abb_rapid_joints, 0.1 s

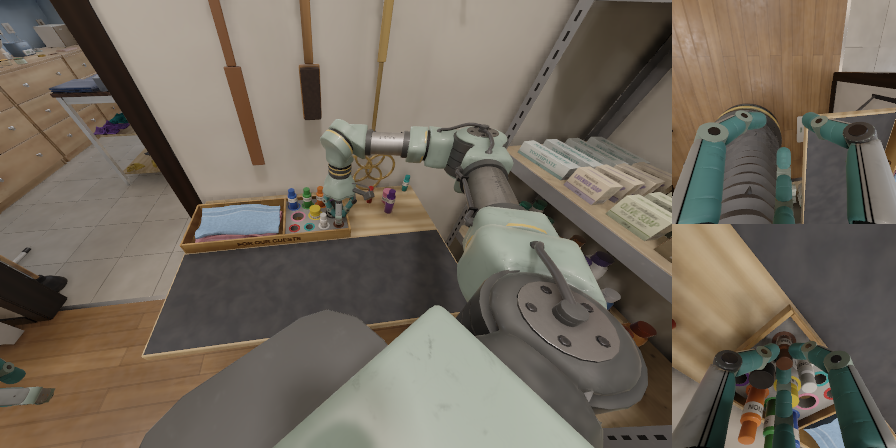R joints 87 58 -91 100 -125 105 107, 491 -346 67, 0 0 -100, 14 99 0, 14, tips 0 -14 146, 13 7 146, -13 7 146. L joints 126 64 -125 134 -116 89 41, 390 301 145, 18 1 -98, 98 1 18, 48, tips 0 32 147, 27 -16 147, -28 -16 147. Torso joints 268. Base. Head -36 46. Camera 90 -47 545, 56 -41 -72, -58 -81 0
T_ROB_R: MoveAbsJ [87.0,57.7,-90.7,99.5,-125.5,105.0,107.1], vmax, fine, tool0;
T_ROB_R: g_MoveTo 13.6;
T_ROB_R: Set_thumb [0.0,-14.3,146.0];
T_ROB_R: Set_index [13.0,7.3,146.3];
T_ROB_R: Set_middle [-13.3,7.4,145.7];
T_ROB_L: MoveAbsJ [126.4,63.8,-124.7,133.9,-115.8,88.8,41.1], vmax, fine, tool0;
T_ROB_L: g_MoveTo 47.9;
T_ROB_L: Set_thumb [0.0,31.7,146.6];
T_ROB_L: Set_index [27.4,-15.7,146.9];
T_ROB_L: Set_middle [-28.0,-16.4,147.1];
Set_torso [268.2];
Set_base [0.0,0.0,0.0];
Set_head [-35.6,45.8];

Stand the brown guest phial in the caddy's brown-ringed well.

T_ROB_R: g_MoveTo 0.0;
T_ROB_R: Set_thumb [0.0,-12.3,145.0];
T_ROB_R: Set_index [10.0,5.3,145.3];
T_ROB_R: Set_middle [-10.3,5.4,144.7];
T_ROB_L: g_MoveTo 48.0;
T_ROB_L: Set_thumb [0.0,31.9,146.6];
T_ROB_L: Set_index [27.4,-15.5,147.0];
T_ROB_L: Set_middle [-27.2,-15.8,147.0];
Set_base [-0.1,-0.1,0.0];
